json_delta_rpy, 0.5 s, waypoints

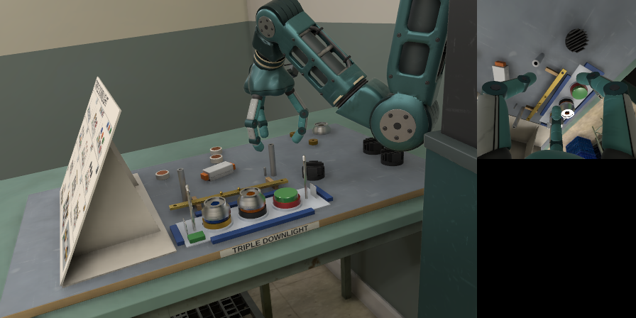R 321 196 946, -1 1 -100, -99 -16 1, 76, tips 0 -46 153, 40 23 152, -40 23 152. Base. Camera -470 389 1219, 92 -13 -36, -19 -98 -11

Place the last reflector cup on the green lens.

{"arm": {"position": {"x": 164.3, "y": -121.0, "z": 0.3}, "rotation": {"roll": -0.1, "pitch": -0.7, "yaw": -13.3}, "grip": 0.52, "thumb": {"thumb_x": 0.0, "thumb_y": -0.2, "thumb_z": 0.0}, "index": {"index_x": 1.2, "index_y": 0.4, "index_z": 0.0}, "middle": {"middle_x": -1.2, "middle_y": 0.3, "middle_z": 0.0}}}
